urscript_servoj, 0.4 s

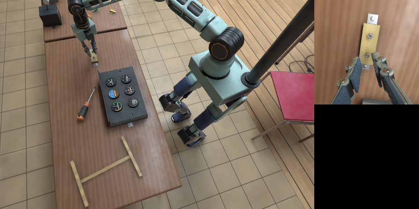R joints 69 72 65 64 116 -76 64, 521 -421 72, 1 -3 -100, -97 -25 -1, 24. Torso joints 283. Base. Camera 570 371 874, -25 -39 -89, -89 45 6
servoj([1.1958, 1.2588, 1.1389, 1.1133, 2.0214, -1.3260, 1.1137])
rq_move(211)
set_torso([0.283])
set_base([0.000, 0.000, 0.0000])

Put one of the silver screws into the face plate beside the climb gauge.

servoj([1.1824, 1.2888, 1.1391, 1.0622, 2.0348, -1.3493, 1.0590])
set_base([0.000, 0.000, -0.0001])
